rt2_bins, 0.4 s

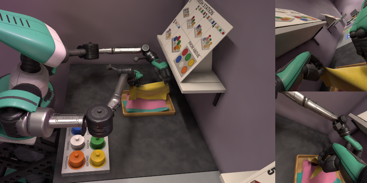R 538 193 902, 8 14 -99, 50 85 16, 0, tips 16 47 121, 22 57 125, 4 58 124, -13 54 122, -27 56 109. L 724 193 929, 32 -46 -83, -45 69 -56, 0, tips 14 -45 122, 21 -56 126, 4 -56 124, -13 -52 121, -27 -54 109. Base. Camera 390 -809 1694, 14 76 -64, 99 -10 10

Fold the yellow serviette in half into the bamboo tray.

0 129 146 145 132 125 124 255 128 128 128 128 128 128 128 128 128 128 128 128 128 128 128 128 150 135 123 125 126 255 128 128 128 128 128 128 128 128 128 128 128 128 128 128 128 128 128 128
